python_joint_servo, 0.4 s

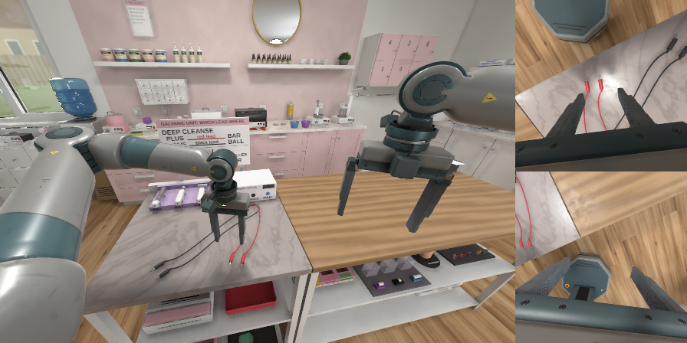R joints 116 30 -87 107 -64 98 -100, 512 -101 279, 0 0 -100, 0 -100 0, 128. L joints 112 54 -108 128 -80 82 86, 469 263 102, 0 0 -100, -25 97 0, 69. Torso joints 594. Base. Camera 140 35 548, 82 33 -46, 37 -93 0
right.servo_j([2.021, 0.515, -1.526, 1.866, -1.116, 1.705, -1.751])
right.gripper.move(0.128)
left.servo_j([1.956, 0.945, -1.891, 2.242, -1.397, 1.432, 1.502])
left.gripper.move(0.069)
torso.move(0.594)
base.move(0.000, 0.000, 0.000)

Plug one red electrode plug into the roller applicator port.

right.servo_j([2.021, 0.516, -1.527, 1.867, -1.117, 1.704, -1.750])
left.servo_j([1.837, 0.939, -1.945, 2.263, -1.559, 1.352, 1.548])
left.gripper.move(0.027)
